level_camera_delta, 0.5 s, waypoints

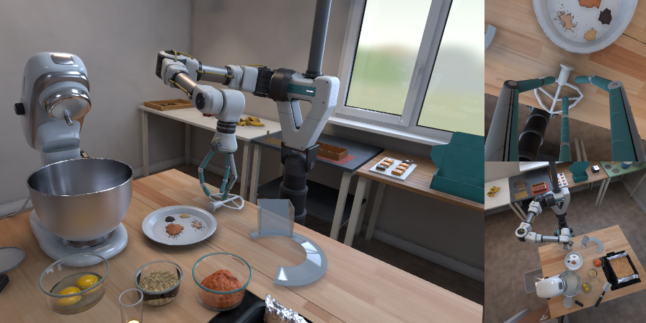R -42 442 898, -5 100 -7, -66 2 75, 48, tips 0 -31 199, 27 15 199, -26 15 199. Base. Camera 493, 3 34 94, 100 -8 0

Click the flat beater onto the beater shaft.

R499532497500500500499t500501500i500501500m500499500 B500500500
